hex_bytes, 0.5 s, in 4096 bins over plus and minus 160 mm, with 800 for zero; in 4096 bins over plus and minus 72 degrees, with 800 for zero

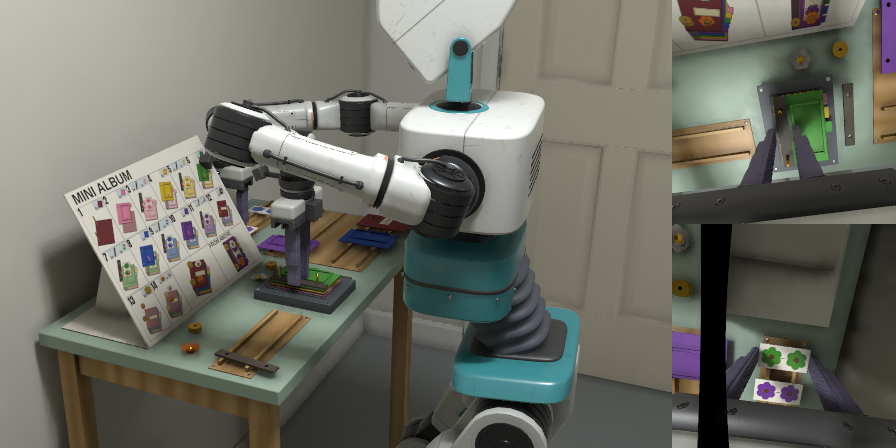R -249 716 1788, 0 100 0, -91 -1 40, 79. L -70 688 1499, 0 100 0, 40 0 91, 26. Base. Camera 728, 0 36 93, 100 0 0

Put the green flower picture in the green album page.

80277F5B78008008006707E06ED67680080080ECB8800800800
